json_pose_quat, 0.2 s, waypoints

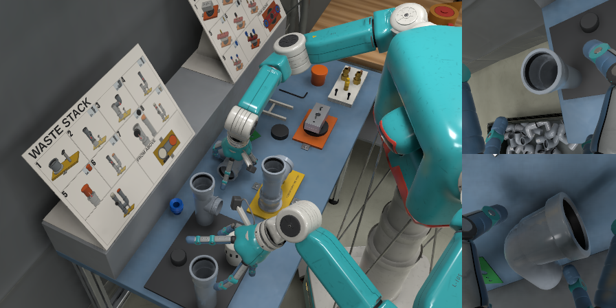R 514 -134 47, 8 -22 -97, 92 -35 15, 82, tips 0 -48 123, 96 0 109, 0 48 123, -96 0 109. L 567 281 221, 70 -7 -72, -9 -100 0, 108, tips 0 61 123, 94 0 111, 0 -61 123, -90 0 114. Base. Camera 571 800 1149, -3 -66 -75, -100 5 0
{"right": {"position": [0.514, -0.134, 0.047], "rotation": [0.115, 0.821, 0.559, -0.031], "gripper": 0.082, "thumb": [0.000, -0.048, 0.123], "index": [0.096, 0.000, 0.109], "middle": [0.000, 0.048, 0.123], "ring": [-0.096, 0.000, 0.109]}, "left": {"position": [0.567, 0.281, 0.221], "rotation": [0.020, 0.925, -0.043, 0.377], "gripper": 0.108, "thumb": [0.000, 0.061, 0.123], "index": [0.094, 0.000, 0.111], "middle": [0.000, -0.061, 0.123], "ring": [-0.090, 0.000, 0.114]}, "base": [0.000, 0.000, 0.000]}

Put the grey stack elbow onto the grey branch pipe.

{"right": {"position": [0.516, -0.138, 0.033], "rotation": [0.115, 0.821, 0.558, -0.030], "gripper": 0.068, "thumb": [0.000, -0.045, 0.123], "index": [0.097, 0.000, 0.108], "middle": [0.000, 0.036, 0.123], "ring": [-0.097, 0.000, 0.108]}, "left": {"position": [0.567, 0.281, 0.222], "thumb": [0.000, 0.060, 0.123], "index": [0.096, 0.000, 0.108], "ring": [-0.094, 0.000, 0.110]}}
